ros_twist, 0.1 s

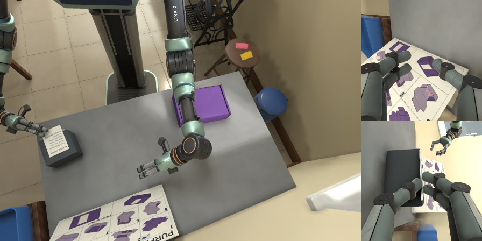R 469 -288 75, 42 91 0, 0 0 100, 0, tips 0 -7 146, 12 8 147, -12 8 147. L 669 131 164, 19 -68 -71, -19 68 -70, 33, tips 0 25 145, 12 -25 147, -12 -24 147. Base. Camera 726 169 895, -32 13 -94, 10 99 11

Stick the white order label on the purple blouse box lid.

right_twist: {linear: {x: -0.016, y: -0.007, z: 0.072}, angular: {x: -0.23, y: 0.56, z: 0.00}}
right_gripper: {position: 0.000}
right_thumb: {thumb_x: 0.000, thumb_y: 0.014, thumb_z: -0.009}
right_index: {index_x: 0.000, index_y: -0.016, index_z: -0.007}
right_middle: {middle_x: 0.000, middle_y: -0.011, middle_z: -0.007}
left_twist: {linear: {x: 0.000, y: 0.000, z: 0.000}, angular: {x: 0.00, y: 0.00, z: 0.00}}
left_gripper: {position: 0.033}
left_thumb: {thumb_x: 0.000, thumb_y: 0.000, thumb_z: 0.000}
left_index: {index_x: 0.000, index_y: 0.000, index_z: 0.000}
left_middle: {middle_x: 0.000, middle_y: 0.000, middle_z: 0.000}
cmd_vel: {linear: {x: 0.000, y: 0.000}, angular: {z: 0.00}}
